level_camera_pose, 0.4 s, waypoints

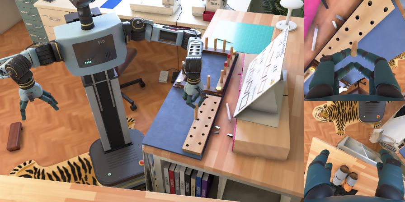R -533 831 872, 0 100 0, 94 0 34, 112, tips 19 -66 131, 19 66 131, -19 66 131, -19 -66 131. L 111 988 1015, 2 100 -1, -92 2 -38, 8, tips 19 11 129, 19 -14 131, -19 -5 127, -19 4 127. Base. Camera 2049, -6 69 73, 100 9 0
R367708468500600500594500534112t500500500i500500500m500500500r500500500 L528747504502600499408502462008t500500500i500500500m500500500r500500500 B500500500

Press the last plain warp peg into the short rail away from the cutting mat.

L526747546503600501408503462000t500474485i500541470m500530477r500470477
